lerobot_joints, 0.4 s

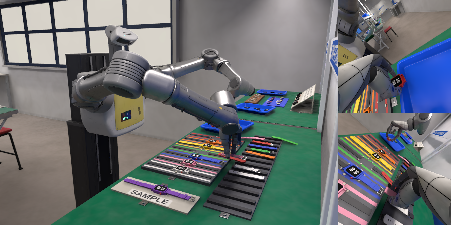R joints 100 52 -109 92 -36 35 116, 602 -37 52, 7 0 -100, 1 100 0, 15, tips 16 35 134, 26 66 135, 7 66 135, -11 46 60. L joints 93 79 -107 104 -54 93 37, 424 335 49, 0 -1 -100, 100 7 0, 19, tips 15 -27 134, 16 -76 135, 7 -48 68, -11 -46 61. Torso joints 570. Base. Camera 850 -956 444, -47 85 -24, 88 48 -1
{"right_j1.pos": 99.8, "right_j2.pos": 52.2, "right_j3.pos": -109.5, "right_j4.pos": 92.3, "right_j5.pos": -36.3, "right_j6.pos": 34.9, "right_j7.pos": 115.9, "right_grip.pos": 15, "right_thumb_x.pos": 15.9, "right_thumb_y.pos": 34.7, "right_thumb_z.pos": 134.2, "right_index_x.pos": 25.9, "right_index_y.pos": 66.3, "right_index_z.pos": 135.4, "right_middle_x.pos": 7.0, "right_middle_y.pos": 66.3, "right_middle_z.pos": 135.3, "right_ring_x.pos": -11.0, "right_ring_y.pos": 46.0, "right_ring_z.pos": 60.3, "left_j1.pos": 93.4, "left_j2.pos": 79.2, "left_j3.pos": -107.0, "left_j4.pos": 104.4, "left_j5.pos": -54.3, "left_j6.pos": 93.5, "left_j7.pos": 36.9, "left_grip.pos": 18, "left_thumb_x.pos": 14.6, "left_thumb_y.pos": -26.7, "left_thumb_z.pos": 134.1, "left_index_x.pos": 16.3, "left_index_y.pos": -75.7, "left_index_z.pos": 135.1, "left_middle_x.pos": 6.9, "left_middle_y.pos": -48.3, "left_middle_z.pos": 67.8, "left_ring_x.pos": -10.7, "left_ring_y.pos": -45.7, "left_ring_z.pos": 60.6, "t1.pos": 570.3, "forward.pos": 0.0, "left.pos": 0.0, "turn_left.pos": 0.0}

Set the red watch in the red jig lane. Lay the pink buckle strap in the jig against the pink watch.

{"right_j1.pos": 100.3, "right_j2.pos": 63.7, "right_j3.pos": -113.3, "right_j4.pos": 108.6, "right_j5.pos": -43.1, "right_j6.pos": 28.3, "right_j7.pos": 118.1, "right_grip.pos": 1, "right_thumb_x.pos": 16.0, "right_thumb_y.pos": 45.9, "right_thumb_z.pos": 131.2, "right_index_x.pos": 24.6, "right_index_y.pos": 61.6, "right_index_z.pos": 133.8, "right_middle_x.pos": 6.5, "right_middle_y.pos": 60.6, "right_middle_z.pos": 133.2, "right_ring_x.pos": -11.0, "right_ring_y.pos": 46.0, "right_ring_z.pos": 60.2, "left_j1.pos": 97.9, "left_j2.pos": 66.5, "left_j3.pos": -105.0, "left_j4.pos": 107.8, "left_j5.pos": -67.8, "left_j6.pos": 100.8, "left_j7.pos": 15.6, "left_grip.pos": 4, "left_thumb_x.pos": 14.7, "left_thumb_y.pos": -37.7, "left_thumb_z.pos": 131.8, "left_index_x.pos": 17.5, "left_index_y.pos": -64.9, "left_index_z.pos": 133.0, "left_middle_x.pos": 6.9, "left_middle_y.pos": -48.4, "left_middle_z.pos": 67.5, "left_ring_x.pos": -10.7, "left_ring_y.pos": -45.7, "left_ring_z.pos": 60.5, "t1.pos": 569.3, "forward.pos": 0.0, "left.pos": 0.0, "turn_left.pos": 0.0}
